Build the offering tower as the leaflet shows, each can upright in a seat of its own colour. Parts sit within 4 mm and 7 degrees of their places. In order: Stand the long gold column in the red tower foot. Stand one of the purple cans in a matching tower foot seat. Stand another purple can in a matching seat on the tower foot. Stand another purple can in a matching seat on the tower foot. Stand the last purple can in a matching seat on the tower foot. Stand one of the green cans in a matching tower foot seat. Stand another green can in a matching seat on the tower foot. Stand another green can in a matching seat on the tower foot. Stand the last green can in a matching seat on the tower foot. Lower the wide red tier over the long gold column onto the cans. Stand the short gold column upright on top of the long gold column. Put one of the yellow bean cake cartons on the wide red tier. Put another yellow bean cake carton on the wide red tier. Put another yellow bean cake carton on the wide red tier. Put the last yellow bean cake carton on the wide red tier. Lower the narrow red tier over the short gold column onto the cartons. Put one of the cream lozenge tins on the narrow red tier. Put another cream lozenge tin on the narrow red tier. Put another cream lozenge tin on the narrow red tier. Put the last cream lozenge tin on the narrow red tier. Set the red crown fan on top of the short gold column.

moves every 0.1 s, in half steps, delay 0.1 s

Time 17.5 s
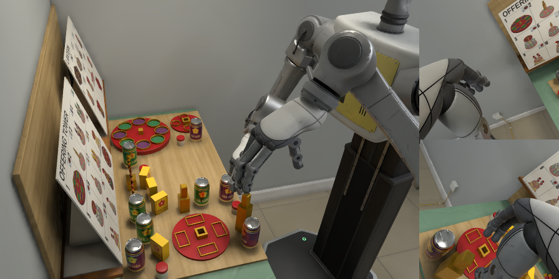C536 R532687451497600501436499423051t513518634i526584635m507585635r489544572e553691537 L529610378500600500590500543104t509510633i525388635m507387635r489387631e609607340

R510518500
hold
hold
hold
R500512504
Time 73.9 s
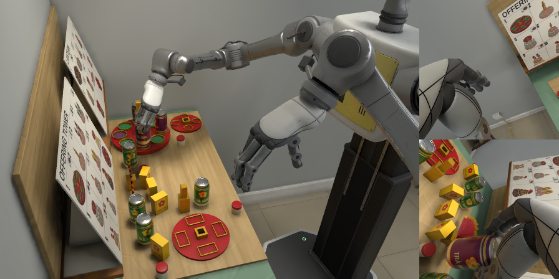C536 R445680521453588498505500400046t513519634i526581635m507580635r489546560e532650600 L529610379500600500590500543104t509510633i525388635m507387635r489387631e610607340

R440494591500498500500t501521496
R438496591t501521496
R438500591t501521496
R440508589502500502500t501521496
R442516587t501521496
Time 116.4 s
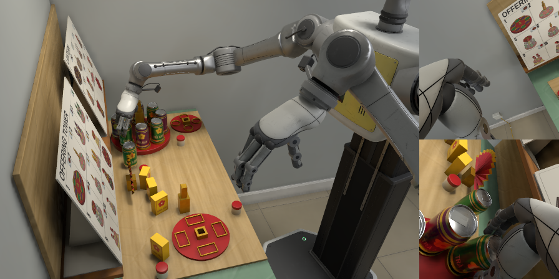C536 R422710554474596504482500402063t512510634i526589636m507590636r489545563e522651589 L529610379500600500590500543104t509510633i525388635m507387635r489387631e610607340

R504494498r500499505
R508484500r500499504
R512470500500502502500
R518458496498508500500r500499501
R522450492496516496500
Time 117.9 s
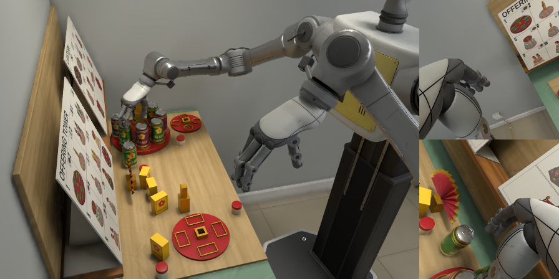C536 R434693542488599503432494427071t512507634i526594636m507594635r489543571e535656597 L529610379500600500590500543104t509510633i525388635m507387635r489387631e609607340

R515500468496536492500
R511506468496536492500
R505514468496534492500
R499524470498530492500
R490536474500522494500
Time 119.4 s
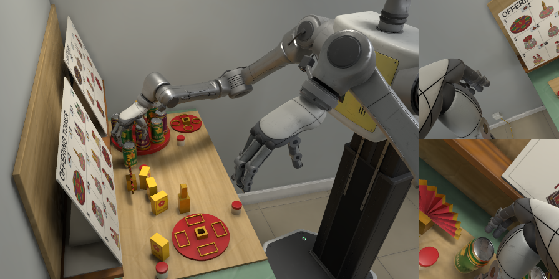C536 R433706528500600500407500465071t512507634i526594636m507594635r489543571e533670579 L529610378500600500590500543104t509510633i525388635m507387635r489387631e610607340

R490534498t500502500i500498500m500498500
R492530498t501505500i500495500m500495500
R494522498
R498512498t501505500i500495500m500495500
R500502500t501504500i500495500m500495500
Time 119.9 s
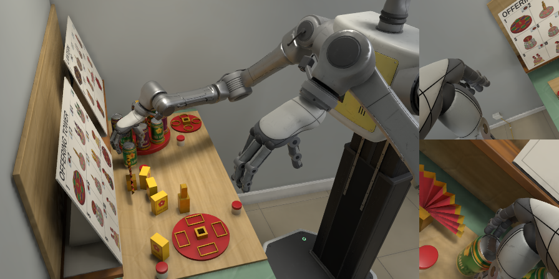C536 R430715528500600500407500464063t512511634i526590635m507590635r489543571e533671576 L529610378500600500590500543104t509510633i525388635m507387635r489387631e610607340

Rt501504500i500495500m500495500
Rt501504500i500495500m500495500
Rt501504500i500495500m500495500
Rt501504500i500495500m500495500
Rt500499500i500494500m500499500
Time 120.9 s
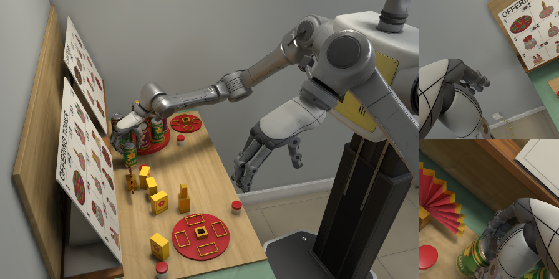C536 R430715528500600500407500465046t513519634i526581635m507582635r489543569e533671576 L529610378500600500590500543104t509510633i525388635m507387635r489387631e610607340

R502496500t501520496r500500497
R506484502t501520496r500500497
R510468504t501520496i498489498r500501497
R516446506500502500500t501520496r500501497
R522426508t501520496r500501497
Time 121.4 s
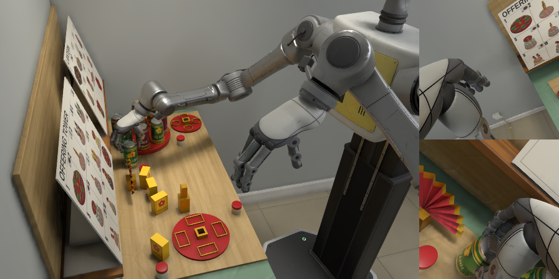C536 R430714528499600500407500465046t513519634i526581635m506581635r489543565e533671577 L529610378500600500590500543104t509510633i525388635m507387635r489387631e610607340

R526408515500504500500t501520496m500490498r500501498
R528398523500508500500t501520496r500501498
R531396531500512498500t501520496r500502499
R531398539500516498500t501520496
R527404555500524498500t501520496
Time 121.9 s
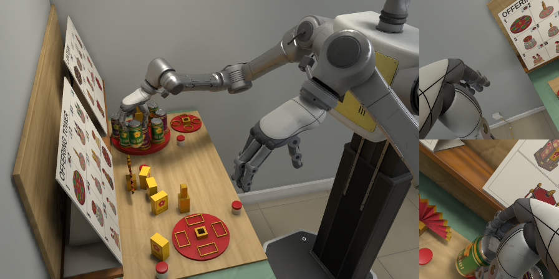C536 R437690533499600500405499470046t513519634i526581635m506581635r489546561e533666585 L529610379500600500590500543104t509510633i525388635m507387635r489387631e610607340

R523416566500530498500t500520496
R517434574500534498500t500520496
R509448578500538498500t500520496
R499456576500538498500t500520496
R489458572500538500500t500520496
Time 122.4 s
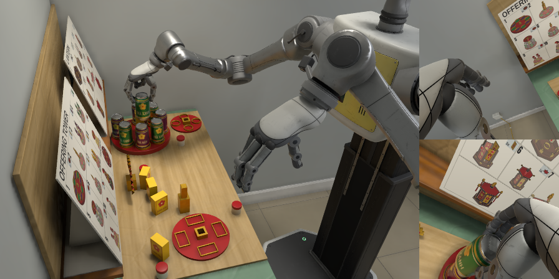C536 R442671550500600500400500497046t513519634i526581635m506581635r489547561e535661593 L529610379500600500590500543104t509510633i525388635m507387635r489387631e610607340

R477458570502540500500t500520496
R467458569502540498500t500520496
R455458565502540500500t500520496
R445460561500538500500t500520496
R439468555500538500500t500520496
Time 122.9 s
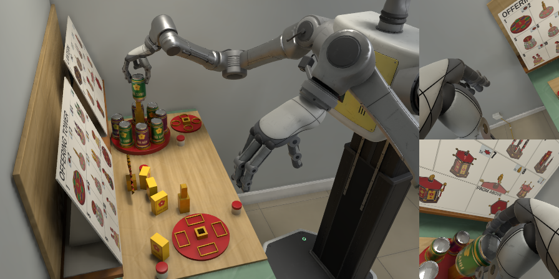C536 R435662568500600499405501531046t513519634i526581635m506581635r489547561e529655593 L529610379500600500590500543104t509510633i525388635m507387635r489387631e610607340

R437480551502536500500t499520496
R443506545504532502500t499520496m501490497
R451536539502528502500t499520496
R463568529502522502500t499520496
R474590522502516502500t499520496
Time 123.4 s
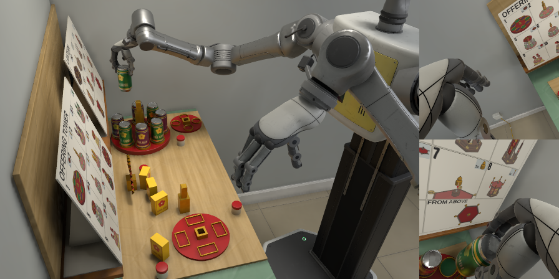C536 R419662581501600499419502558046t513519634i526581635m507581635r489547561e518648586 L529610379500600500590500543104t509510633i525388635m507387635r489387631e610607340

R484604514502510502500t499520496
R490608508500506502500t499520496
R498606502500504502500t499520496e514532484
R502598500t499520496e514528486
R504580500t499520496
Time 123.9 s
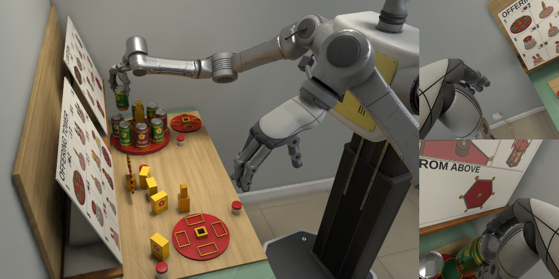C536 R414688585501600499424502565046t513519634i526580635m507581635r489547561e520655581 L529610379500600500590500543104t509510633i525388635m507387635r489387631e610607340

R504562500t499520496
R504546498t499520496
R504534498t499520496
R502518498t499520496
Rt499520496
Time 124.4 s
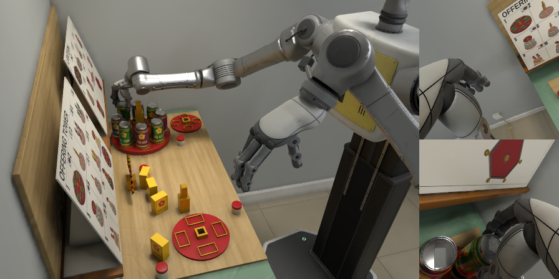C536 R414705585501600499424501565046t513519634i526580635m507581635r489547561e522660578 L529610379500600500590500543104t509510633i525388635m507387635r489387631e610607340

Rt499520496
R504494500t499520496
Rt499520496
R502496500502500500500t499520496
R502498500504500500500t499520496
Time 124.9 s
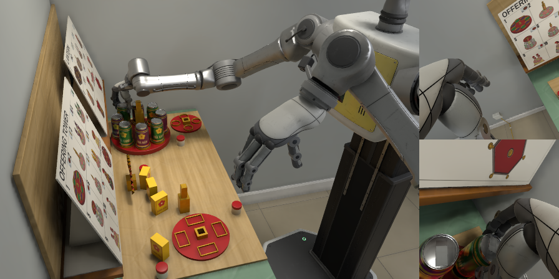C536 R414706585501600500424501565046t513519634i526580635m507581635r489547561e522660578 L529610379500600500590500543104t509510633i525388635m507387635r489387631e610607340

R502498498t499520496
R502500500502500500500t499520496
R502502500t499520496
R502506500t499520496
R504506498t499520496
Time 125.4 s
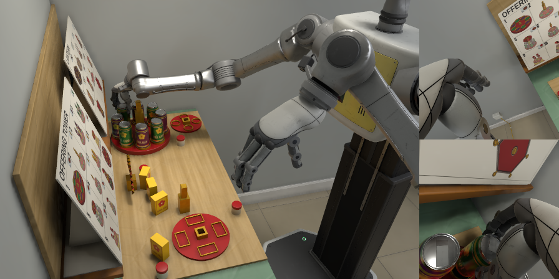C536 R414707585501600502424500565046t513519634i526580635m507581635r489547561e522660577 L529610379500600500590500543104t509510633i525388635m507387635r489387631e610607340

R504506498t499520496
R504504500t499520496
R502502500t499515498i499492499m500493498
R502500500t499505500i500497500m500497500
Rt500499500i500501500m500501500
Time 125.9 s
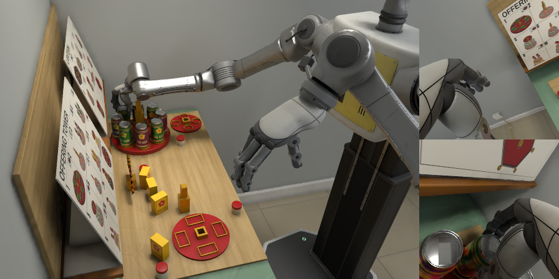C536 R414709585501600502424500565046t513518634i526580635m507581635r489547561e522661577 L529610379500600500590500543104t509510633i525388635m507387635r489387631e610607340

hold
Ri500501500m500501500
Rt500500499i500501500m500501500
Rt500498500i500503500m500503500
R504498500t499494500i500507500m500508500r500499503
Rt498491500i499510500m500510500r500498506
Ri499509500m500509500r500497507
Rt499496500r500498507
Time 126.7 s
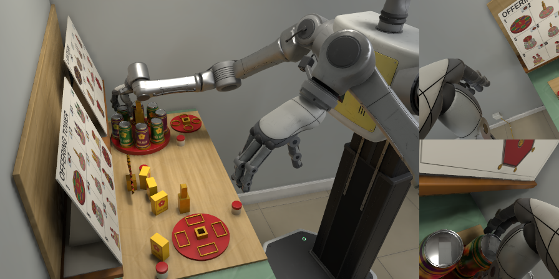C536 R414709585501600502424500565065t512510634i526591636m507591636r489545565e522661577 L529610379500600500590500543104t509510633i525388635m507387635r489387631e610607340

Rm500502500
R502494500r500500503
R502482500
R502466498
R504446498
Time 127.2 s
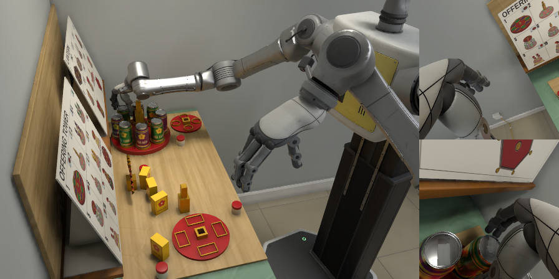C536 R414707585501600502424500565071t512507634i525594635m507594635r489543571e522660577 L529610379500600500590500543104t509510633i525388635m507387635r489387631e610607340

R504430500t500502500i500499500m500498500
R504410498500498500500t501506500i500495500m500495500
R506396492t501509500i500492500m500491500e484468516
R512388484500496500500t502511500i500490500m500490500
R519390472500494498500t500503500i500499500m500498500
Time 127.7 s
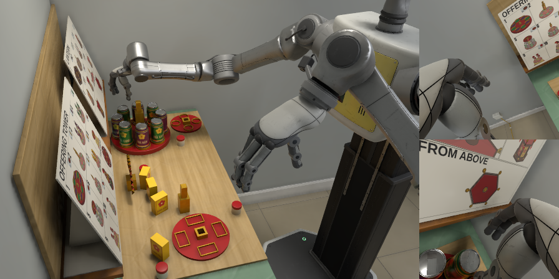C536 R415686584500600502424499564058t513514634i525588636m507588636r489543571e521656581 L529610379500600500590500543104t509510633i525388635m507387635r489387631e610607340

R531402453500490498500t500509499i500496500m499496499r500500498
R541418437500488498500t500499500m500497500r500500501
R550444421500484498500t500499500i500499500m500499500r500500501
R556470409500480498500t500506499i500496499m500495499r500500499e506516490
R560496403498478498500t500501500i500498500m500499500r501500500e514528486
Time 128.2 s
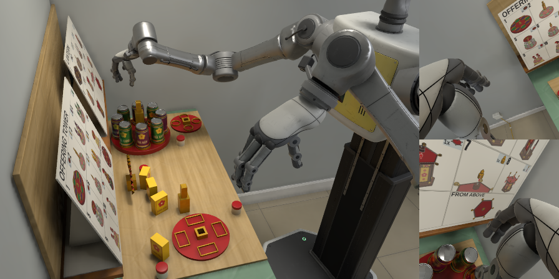C536 R422667571500600502418498557048t513519634i525583636m507583635r489543571e520654583 L529610379500600500590500543104t509510633i525388635m507387635r489387631e609607340

R562514401498478498500t500503500i500497500m500498500r500500499e516534480
R560528403498480498500t500497501i500500501m500501501r500500501e518538476
R560536405498480498500i500501500
R560538405498480498500i500501500m500501500
R558538407500480498500
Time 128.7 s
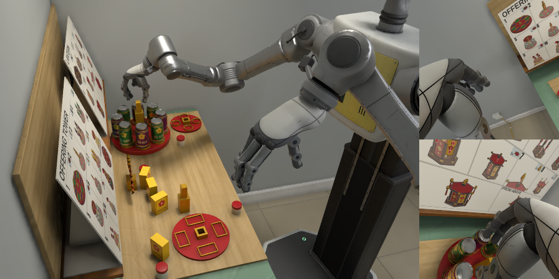C536 R439672544499600502408499539046t514520634i525581636m507581636r489543571e526663579 L529610378500600500590500543104t509510633i525388635m507387635r489387631e609607340

R558540407500480498500
R558540407498480498500e517530470
R560540407498480498500
R558538409498480498500
R558538407498480498500
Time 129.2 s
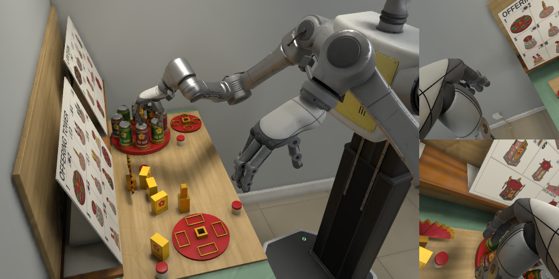C536 R454682519500600502403499522046t513520634i525582636m507582635r489543571e531672572 L529610378500600500590500543104t509510633i525388635m507387635r489387631e609607340

R558538409498480498500
R558538409498480498500e515524466
R558538409498480500500e513520466
R556536409500480500500
R558538409500478500500
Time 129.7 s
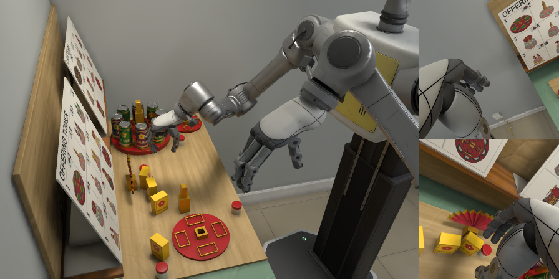C536 R468692495500600502400500504046t513520634i525582636m507582635r489543571e536679562 L529610378500600500590500543104t509510633i525388635m507387635r489387631e609607340

R558538409498480500500
R558538411498480498500
R558538411498480498500e511514458
R556540411498480500500
R556542413498480500500
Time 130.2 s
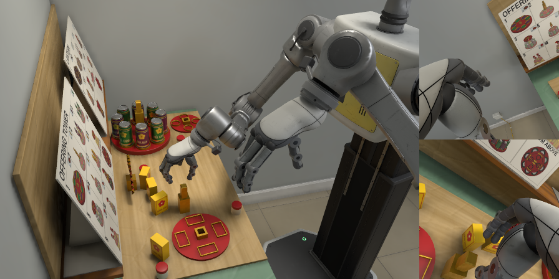C536 R483703470500600502401500486046t513520634i525582636m507582635r489543571e540684550 L529610378500600500590500543104t509510633i525388635m507387635r489387631e609607340

R556542413498480500500
R554546415498480500500e513508456
R552552419498482500500e513506458
R545554433498486500500e513506464
R533552449498488500500
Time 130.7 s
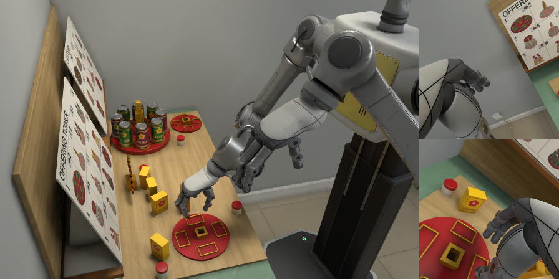C536 R496714449499600502404500471046t513520634i525582636m507582635r489543571e544687538 L529610378500600500590500543104t509510633i525388635m507387635r489387631e609607340

R519546472
R510536490498496498500
R502520502
R500506504498500500500
hold
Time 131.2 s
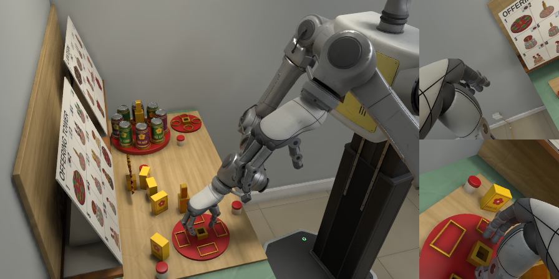C536 R501725442500600501406500465046t513520634i525582636m507582635r489543571e547689535 L529610378500600500590500543104t509510633i525388635m507387635r489387631e609607340

hold
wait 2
R500500504
R498500506
hold
hold
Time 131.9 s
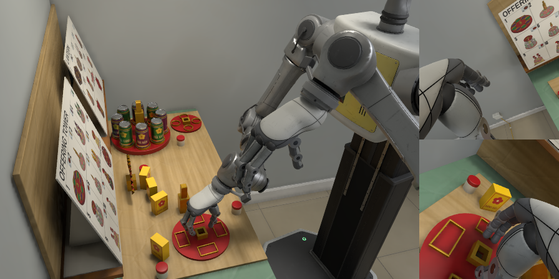C536 R500725442500600501406500465046t513520634i525582636m507582635r489543571e548689535 L529610378500600500590500543104t509510633i525388635m507387635r489387631e609607340

hold
R500506500
R500514498t500502500i500498500m500498500
R500520500498500500500t501505500i500495500m500495500
R500518502t501505500i500495500
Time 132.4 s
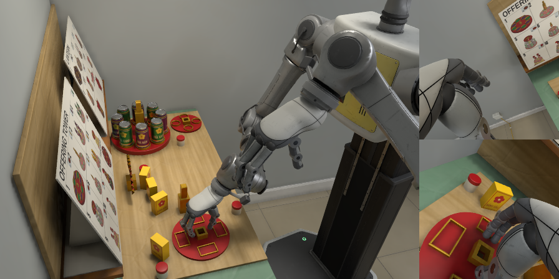C536 R500727442500600501406500465044t514520634i525581636m507581635r489543571e548689535 L529610378500600500590500543104t509510633i525388635m507387635r489387631e609607340

R500510502t501505500i500495500m500495500
Rt501504500i500495500m500495500
Rt501504500i500495500m500495500
Rt500499500i500495500m500495500
Rt500501500i500499500m500499500
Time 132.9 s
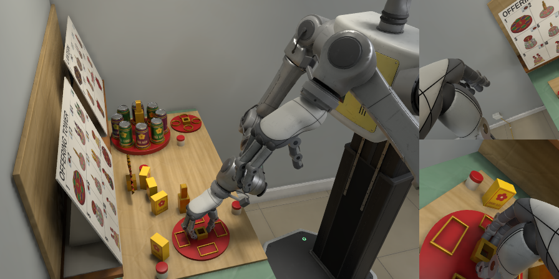C536 R500729442500600500406500465032t514526634i525574636m507574636r489543571e549689535 L529610378500600500590500543104t509510633i525388635m507387635r489387631e609607340

Rt501509498i500496499m500497499r500500499
Rt502519496i499494498m500494498r500500497
Rt502522494i499491497m499492496
Rt502520494m499491496r500500497
Rt502521494i499489497m499490496r500500497
R502496502t502520495r500500497
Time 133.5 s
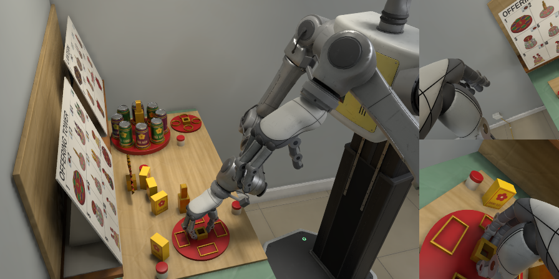C536 R500730441500600500406500465029t515528634i526573635m507573635r489543568e549689535 L529610378500600500590500543104t509510633i525388635m507387635r489387631e609607340

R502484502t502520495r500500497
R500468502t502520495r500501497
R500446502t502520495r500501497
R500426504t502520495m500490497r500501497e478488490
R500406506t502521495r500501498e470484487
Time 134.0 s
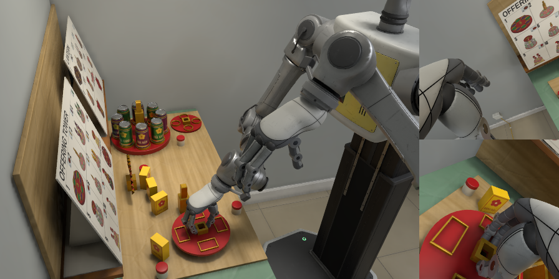C536 R500722441500600500406500465029t515527634i526572635m507572635r489544563e548689535 L529610378500600500590500543104t509510633i525388635m507387635r489387631e609607340

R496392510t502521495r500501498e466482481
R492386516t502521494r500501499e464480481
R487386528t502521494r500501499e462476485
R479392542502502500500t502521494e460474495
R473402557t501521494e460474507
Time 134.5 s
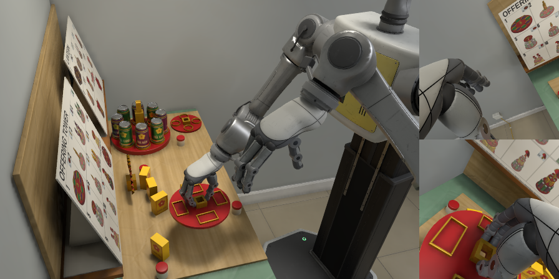C536 R498694446500600499406499465029t515527634i526572635m507573635r489546560e540685532 L529610378500600500590500543104t509510633i525388635m507387635r489387631e609607340

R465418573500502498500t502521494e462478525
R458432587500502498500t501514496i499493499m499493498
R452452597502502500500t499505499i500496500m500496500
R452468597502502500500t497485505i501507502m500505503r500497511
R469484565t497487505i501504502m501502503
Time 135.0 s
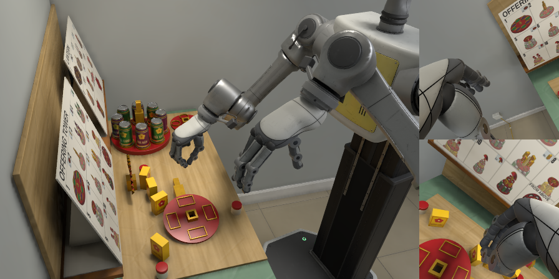C536 R487677466500600500406500467000t519548629i525561633m506561632r489546560e532680541 L529610378500600500590500543104t509510633i525388635m507387635r489387631e609607340

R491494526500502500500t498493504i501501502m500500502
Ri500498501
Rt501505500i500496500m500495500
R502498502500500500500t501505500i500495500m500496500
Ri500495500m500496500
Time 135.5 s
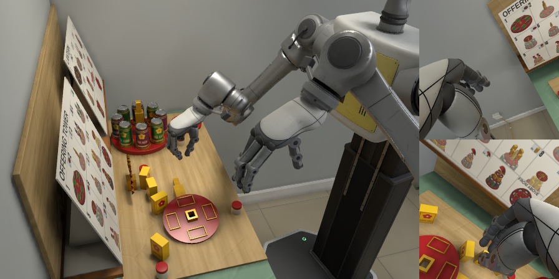C536 R485676472500600500405500468006t517540634i526563635m507560635r489543571e531679547 L529610378500600500590500543104t509510633i525388635m507387635r489387631e610607340

Rt501503500i500495500m500495500
R502500502t500498500i500499500m500503500
R504508496t499494500i500506500m500507500
R506520488504500502500t498491500i500510500m500511500
R510538480506500502500t498489500i500512500m500511500
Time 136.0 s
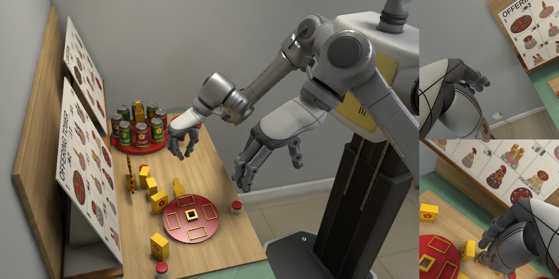C536 R485677471500600500405500468007t517539634i526561635m507562635r489543571e532679547 L529610378500600500590500543104t509510633i525388635m507387635r489387631e609607340

R513554472508498502500t498489500i500512500m500511500
R519572464512498504500t498489500i500512500m500512500
R521582458512498504500t498489500i500512500m500512500
R523590454512498504500t498491500i500509500m500509500
R521590456512498504500t499494500e515510474
